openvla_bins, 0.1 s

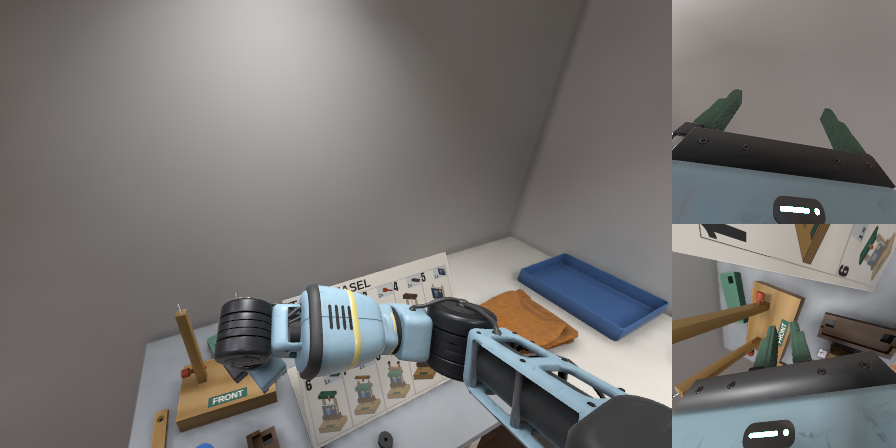R -146 269 536, -13 61 79, 71 61 -36, 18. L -553 -286 290, -26 -43 87, -91 41 -7, 110. Base. Camera 656, 0 -89 -46

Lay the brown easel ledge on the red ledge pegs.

130 131 126 118 144 144 41 128 128 128 128 128 128 255 128 128 128
